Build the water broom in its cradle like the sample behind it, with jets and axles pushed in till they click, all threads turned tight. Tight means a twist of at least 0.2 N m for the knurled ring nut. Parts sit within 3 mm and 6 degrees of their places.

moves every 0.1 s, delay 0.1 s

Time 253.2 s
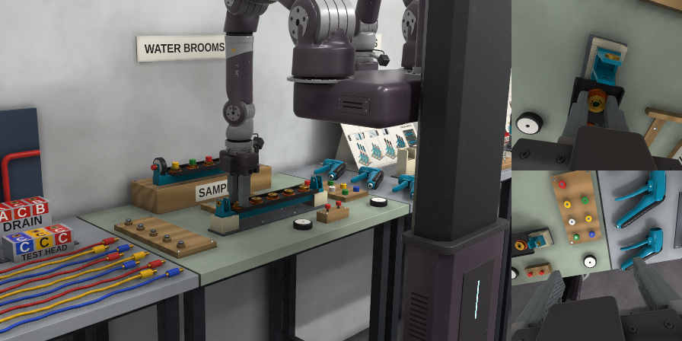C513 R573556706500600499573501568094e582437673 L486605628500600501441499581024e491479618

L501499500500552501500
L501499500500552500500
Re500501501 L501499499500551500500e504502492
L501499499500551501500
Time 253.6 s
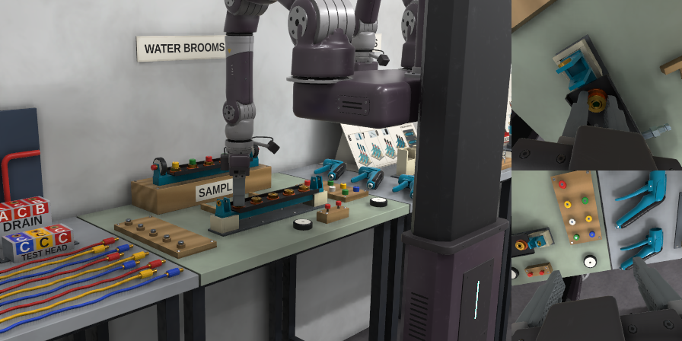C513 R573555706500600499573501568094e582437673 L486605628500600501513499599024e492480617

Re500501501 L501499499500551501500e505502492
L501499499500551501500
Re499501501 L501499499500551500500e503502493
L501499499500551500500
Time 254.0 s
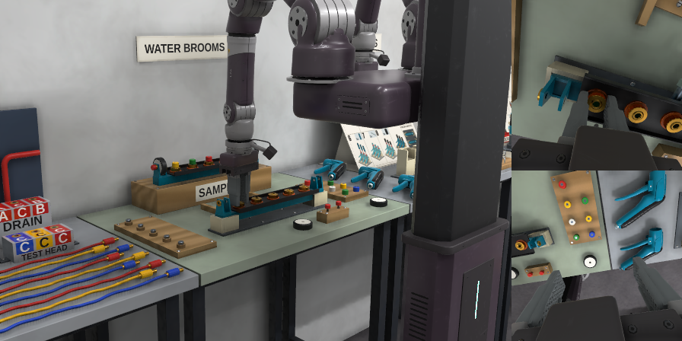C513 R573555706500600499573501568094e582437673 L486605628499600501577500564024e494480614

L501499499500552501500
L500499499500550501500
L500499499500536501500
L500499499500523501500
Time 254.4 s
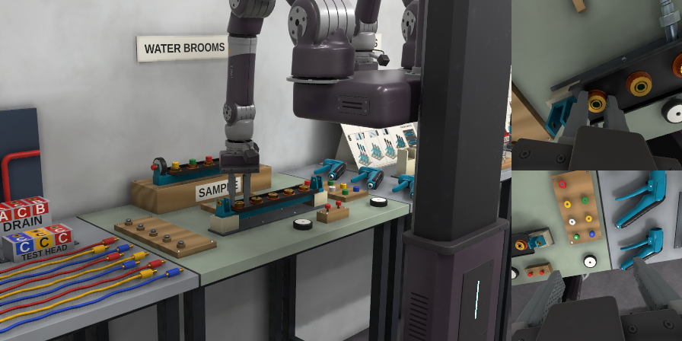C513 R573556706500600499573501568094e582437673 L486605628501600501600499498024e494481612

L500499499500515501500
L500499499500514500500
L500499499500514500500
L500499499500514501500
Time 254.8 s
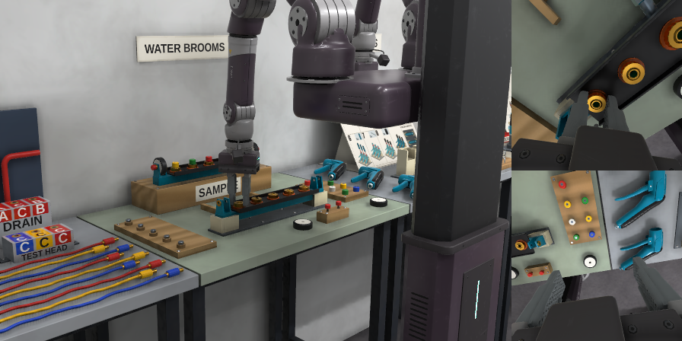C513 R573556706500600499573501568094e582437673 L486605628501600501597500475024e495481612

L500499499501514501500
L500499499501514500500
L500499499500496500500
hold
